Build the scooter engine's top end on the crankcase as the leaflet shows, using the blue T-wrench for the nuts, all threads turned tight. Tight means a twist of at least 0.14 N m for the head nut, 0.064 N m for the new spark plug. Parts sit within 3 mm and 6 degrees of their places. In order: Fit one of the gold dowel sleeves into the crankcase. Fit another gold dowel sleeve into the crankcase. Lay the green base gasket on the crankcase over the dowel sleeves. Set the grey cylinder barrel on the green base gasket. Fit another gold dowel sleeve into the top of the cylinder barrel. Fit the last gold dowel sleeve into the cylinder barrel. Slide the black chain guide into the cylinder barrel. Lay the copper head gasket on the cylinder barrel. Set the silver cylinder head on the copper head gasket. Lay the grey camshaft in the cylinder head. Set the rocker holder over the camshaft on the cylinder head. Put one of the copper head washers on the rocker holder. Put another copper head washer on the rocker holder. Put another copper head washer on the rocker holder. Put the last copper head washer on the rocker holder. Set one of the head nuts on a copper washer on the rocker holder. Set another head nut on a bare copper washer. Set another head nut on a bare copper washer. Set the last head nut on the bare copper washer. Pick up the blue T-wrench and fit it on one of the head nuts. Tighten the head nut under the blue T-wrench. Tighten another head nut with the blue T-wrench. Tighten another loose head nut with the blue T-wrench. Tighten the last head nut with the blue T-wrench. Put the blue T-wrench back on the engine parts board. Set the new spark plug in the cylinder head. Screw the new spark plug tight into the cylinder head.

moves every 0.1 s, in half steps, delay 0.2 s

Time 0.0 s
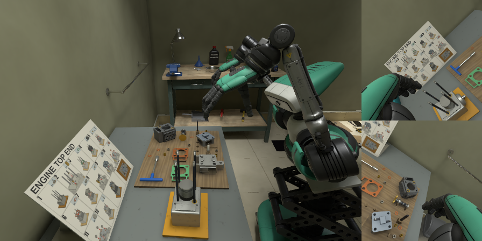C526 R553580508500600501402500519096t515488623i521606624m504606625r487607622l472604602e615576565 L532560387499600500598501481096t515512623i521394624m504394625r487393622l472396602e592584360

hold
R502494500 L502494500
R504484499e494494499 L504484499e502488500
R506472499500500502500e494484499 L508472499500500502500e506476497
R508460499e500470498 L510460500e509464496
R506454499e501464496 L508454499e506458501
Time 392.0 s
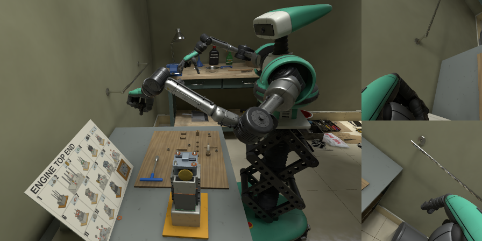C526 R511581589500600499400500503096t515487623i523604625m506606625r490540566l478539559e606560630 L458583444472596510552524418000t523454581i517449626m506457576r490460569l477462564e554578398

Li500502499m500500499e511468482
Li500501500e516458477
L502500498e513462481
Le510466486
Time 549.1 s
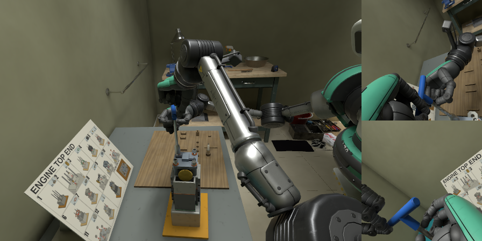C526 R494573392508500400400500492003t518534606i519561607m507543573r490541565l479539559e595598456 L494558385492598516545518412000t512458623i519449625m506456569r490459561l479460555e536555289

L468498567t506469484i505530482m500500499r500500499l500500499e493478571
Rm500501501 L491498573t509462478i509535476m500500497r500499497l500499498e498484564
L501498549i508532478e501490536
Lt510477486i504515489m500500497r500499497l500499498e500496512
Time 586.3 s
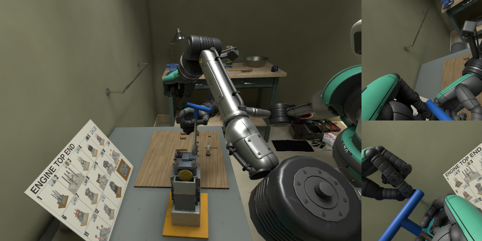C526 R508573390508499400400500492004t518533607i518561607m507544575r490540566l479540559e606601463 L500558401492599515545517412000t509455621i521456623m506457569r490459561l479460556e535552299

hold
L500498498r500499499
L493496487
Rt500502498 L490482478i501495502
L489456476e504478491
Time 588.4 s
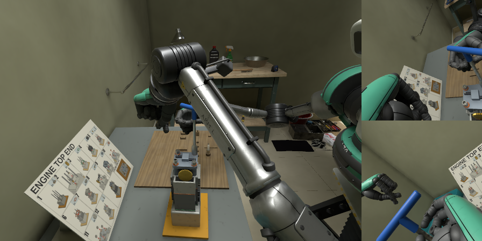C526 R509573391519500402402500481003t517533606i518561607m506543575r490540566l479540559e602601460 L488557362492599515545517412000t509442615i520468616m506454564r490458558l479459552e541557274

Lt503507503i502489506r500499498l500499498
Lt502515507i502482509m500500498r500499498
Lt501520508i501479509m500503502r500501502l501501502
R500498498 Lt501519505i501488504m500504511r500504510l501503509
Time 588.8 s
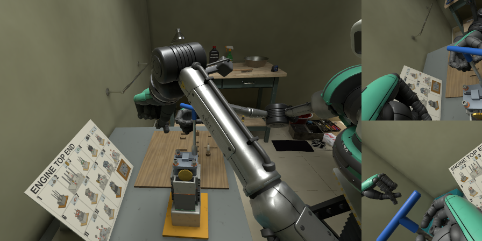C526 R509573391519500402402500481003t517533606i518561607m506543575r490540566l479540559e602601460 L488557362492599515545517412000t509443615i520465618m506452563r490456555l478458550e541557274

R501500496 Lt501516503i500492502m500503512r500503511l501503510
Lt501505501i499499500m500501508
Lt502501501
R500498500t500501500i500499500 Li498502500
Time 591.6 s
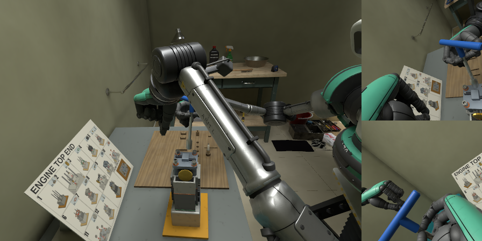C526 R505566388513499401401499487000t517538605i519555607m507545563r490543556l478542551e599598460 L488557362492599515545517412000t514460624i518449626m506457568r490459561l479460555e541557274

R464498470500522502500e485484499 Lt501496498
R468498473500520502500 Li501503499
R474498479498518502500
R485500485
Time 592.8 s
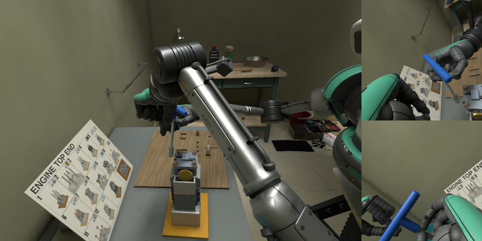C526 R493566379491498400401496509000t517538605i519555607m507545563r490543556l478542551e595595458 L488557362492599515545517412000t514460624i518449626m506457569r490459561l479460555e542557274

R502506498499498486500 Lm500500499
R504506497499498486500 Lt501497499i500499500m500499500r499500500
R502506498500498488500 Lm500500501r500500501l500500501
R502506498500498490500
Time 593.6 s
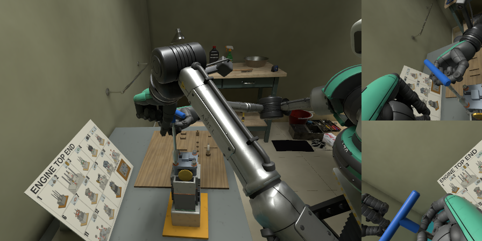C526 R493569378493500400401510507000t517539605i519555607m507545563r490543556l478542551e594591460 L488557362492599515545517412000t514461624i519451625m506456570r490459562l479460556e542557274

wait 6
Lt500497498
Li500498500
Lt500496499i500499500
Lt500496499m500500499r500500499l500500499
hold
R500500500 Li500499500m500500499
R500502500 Lm500500499
R500504500 Lr500500499
R500504500t505519489i504482486
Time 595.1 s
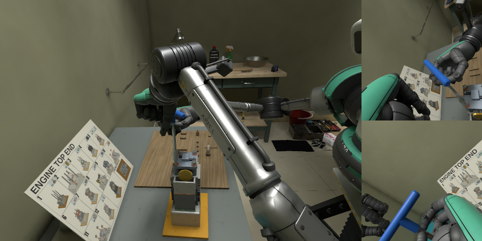C526 R493569378493500400401510507000t517539605i519555607m507545563r490543556l478542551e594592460 L488557362492599515545517412000t513461624i519451625m506456569r490459561l478460556e542557274

R500504500
R502504500
hold
hold
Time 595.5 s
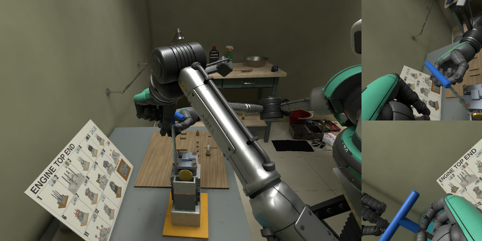C526 R493570378493500400401510507000t517539605i519555607m507545563r490543556l478542551e594592460 L488557362492599515545517412000t513461624i519451625m506456568r490459561l478460555e542557274

hold
R500498502500500498500
hold
hold
R502502500 L499490515
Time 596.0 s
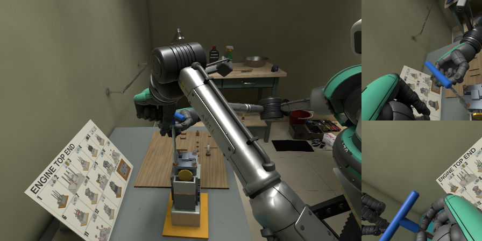C526 R493570378493500400401511507000t517539605i519555607m507545563r490543556l478542551e594592460 L488557362492599515545517412000t513461624i519451625m506456568r490459561l478460555e542557274

R502506500 L494482532
R500508500 L492474544i500498500
R500510500t504514492i503485490 L491472551
Rt501505498i501494497 L492474546502500500500
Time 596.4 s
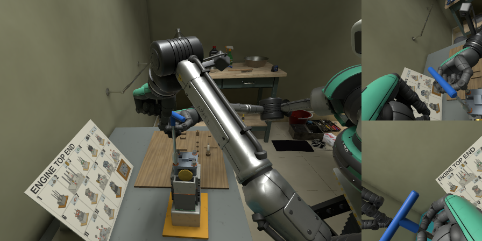C526 R493571378493500400401511507000t517539605i519555607m507545563r490543556l478542551e595593460 L486554368492599515545517412000t513461624i519451625m506456568r490459561l478460555e539554279

R502500500t500499500i500501500 L493480538
L496486521
Rt501499499i500501499 L501496506500500502500
Rt501498499i500502499
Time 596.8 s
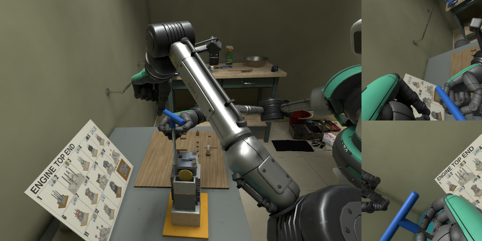C526 R493572378493499400401511507000t517536606i519557608m507545563r490543556l478542551e595594459 L485549376493599515545517412000t513461624i519451625m506456568r490459561l478460555e537551288

hold
L500498500
Rt500500501i500502501m500499503r500498502l500499502
Rt500499501m500500506r500497504l500499503
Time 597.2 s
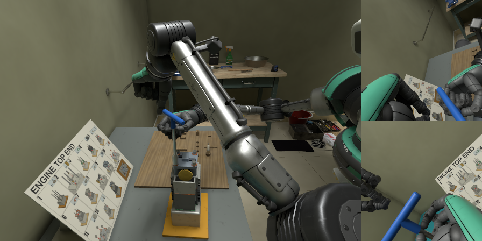C526 R493572378493500400401511507002t518535605i519559607m507545563r490543556l478542551e595594459 L485549376492598516545517412000t513461624i519451625m506456568r490459561l478460555e537551287

R500500502t500499501m500500506r500498507l501498506
Ri499501500m500500506l500499503
Rm500499505r500499503l501498503
Rr500500502l501499503 Lt500497498
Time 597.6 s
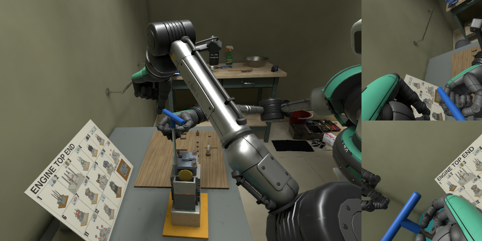C526 R493572378493500400401511507003t518534606i519560608m507544570r490540562l478540556e595594460 L485549376492598516545517412000t513461624i519451625m506456568r490459561l478460555e537551287

Rr500500502
R500500500500498502500m500500501r500500502 L500508500
R500502500501494504500l500500501 L500524500t501497499
R498502498500488508500r500500501 L500536500e502512487
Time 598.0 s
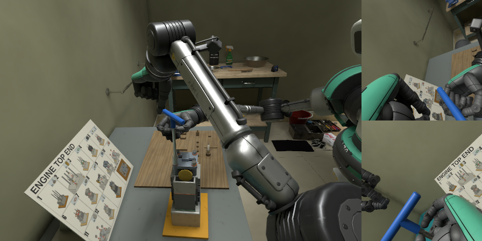C526 R493572378493500400401510507003t518534606i518561608m507544573r490540565l479539559e595594459 L485550376492598516545518412000t513462623i519451625m506456568r490459561l478460555e537552287

R498504498500482510500 L500538498
R498502498500482510500 L498528509
R498502498500486510500 L489516529
R498500500499492506500 L490502543i500498500
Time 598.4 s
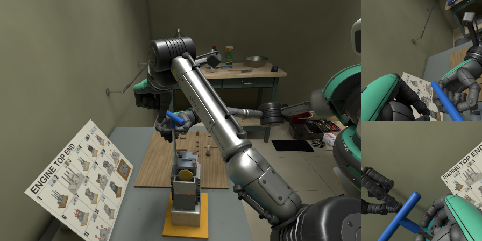C526 R493573378504500400400504496004t518534606i518561608m507544574r490540566l479539559e592598453 L484557377492598516545518412000t513462623i519451625m506456568r490459561l478460555e537555285

L499498549i500498500
R502500502 L516496552t500496499i500498500
L533498555i500498500
L553498545i500498500
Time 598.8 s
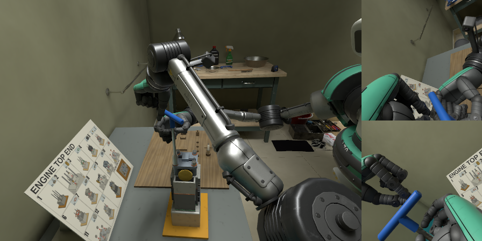C526 R493573378508499400400501492004t518534606i518561608m507544574r490540566l479539559e591598451 L484558387493599515545517412000t513462623i519451625m506456568r490459561l478460555e535554293

L569500521i500498500e502496487
L574500492t502490497i501505497e507496460
L566500463t504476491i504519490e510502447
L546498440t506463481i506532478m500500498r500499499l501500498
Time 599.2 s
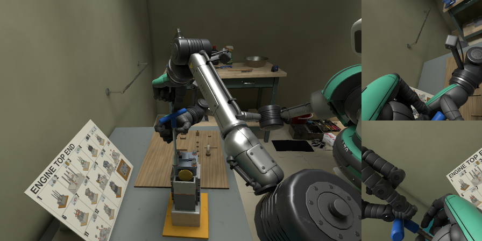C526 R493573378508499400400501492004t518533606i518561608m507544574r490540566l479539559e591599452 L498558392492598516545518412000t513461623i519452625m506456568r490459561l478460555e536553291

L523498426t508462478i508534475m500500497r500499498l501499498
L494500424t511465480i509533477r500499497l501499498
L465500431t510478487i504514490m500500497l500499498
L442500450t509483491i503509494m500500497r500499497l500500498
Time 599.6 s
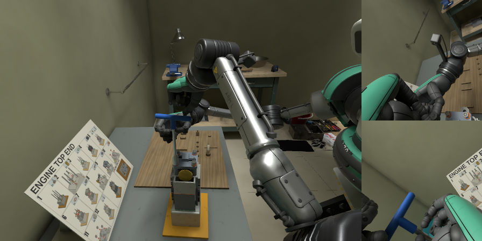C526 R493573378508499400400501492004t518533606i518561608m507544574r490540566l479539559e591599452 L503557378491598516545518412000t509443616i521470614m506455566r490458559l479459553e540555278

L426500475t507490495i502503498m500500497l500499498
L424500506t506498499i501497501m500500497r500499498l500499498
Ri500499500 L433500535t504506503i500490506m501500497r500499498l500499498
L452500558t504514506i500486508m501500497r500499498
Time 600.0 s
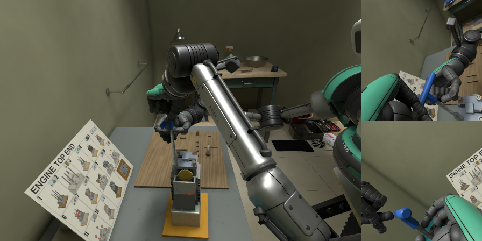C526 R493573378508499400400501492004t518533606i518561608m507544574r490540566l479539559e591599452 L489557372493598516545517412000t510443616i520467617m506453565r490457556l478458551e539556280

L475500572t504513506i500487506m500501499r500499500l500500501e484482566
L494498562m500502502r500501503l501501503e491486549
L502500530t503507503i501493502m500502504r500501504l501502503e496494521
Lt505501501i501495501m500502504r500502504l501502503
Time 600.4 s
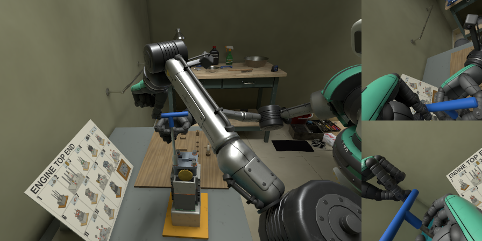C526 R493573378508499400400501492003t518534606i518561608m507544574r490540566l479539559e591599452 L482558385493599515545517412000t509452620i520460622m506455563r490457556l478458551e535553293

L500498498t505499501i500497501m500501504r500501503l500501503
Lt506498500i500498500r500501503
Lt506497500i500499500
Lt506498500m500500501
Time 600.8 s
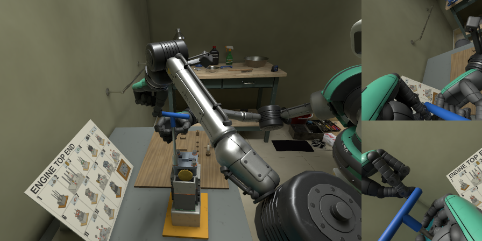C526 R493573378508499400400501492003t518534606i518561608m507544574r490540566l479539559e591599452 L482558386492598516545517412000t509451620i520460622m506456568r490459560l478460555e535553293

Lt506497500i500500499
Lt505501502i499496501m500500498r499499498l501500498
Lt505506504i498491503l501500499
Li499490503m500500501r500500501l500500501
Lt505507503i499490503m500500503r500501503l500501503
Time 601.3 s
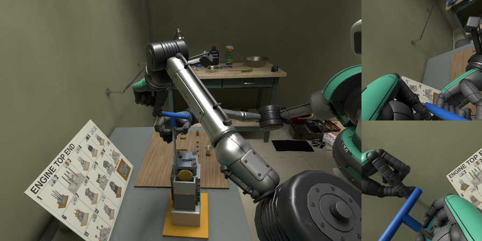C526 R493573378508499400400501492003t518534606i518561608m507544574r490540566l479539559e591599452 L482558386492598516545517412000t509452621i519459622m506456568r490459560l479460554e535553293

Li500490503m500500505r500501504l500501504
Lm500500504r500501503
Lt505506502m500500503r500500502l501500502
Li500491503r500500502
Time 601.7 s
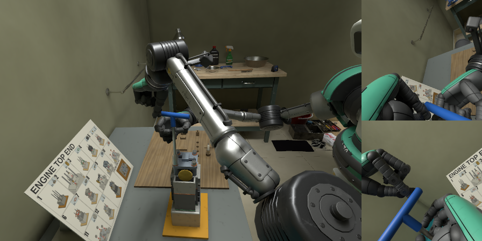C526 R493573378508499400400501492003t518534606i518561608m507544574r490540566l479539559e591599452 L482558386492598516545517412000t508454622i519457623m506456573r490460564l478461558e535553293

L510500510t504506502m500500501
L531500533t504505502i501491503l500500501
L553500545
L569498532
Rt500501500 L576498506
